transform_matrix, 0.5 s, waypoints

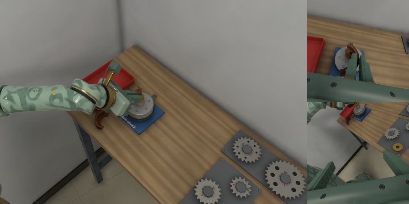R 391 -57 1081, 16 77 -62, 87 -41 -29, 110. L 575 396 957, 76 3 -65, 5 -100 2, 7. Camera 279 -40 1673, 37 44 -82, 79 -61 3
right matrix: 0.475 0.866 0.157 0.391 0.488 -0.408 0.772 -0.057 0.732 -0.290 -0.616 1.081; gripper: 0.110
left matrix: 0.647 0.049 0.761 0.575 0.044 -0.999 0.027 0.396 0.761 0.016 -0.648 0.957; gripper: 0.007

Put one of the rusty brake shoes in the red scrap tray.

right matrix: 0.475 0.866 0.157 0.392 0.489 -0.407 0.772 -0.057 0.732 -0.290 -0.617 1.081
left matrix: 0.608 0.305 0.733 0.605 0.219 -0.952 0.214 0.539 0.763 0.031 -0.646 0.925; gripper: 0.000
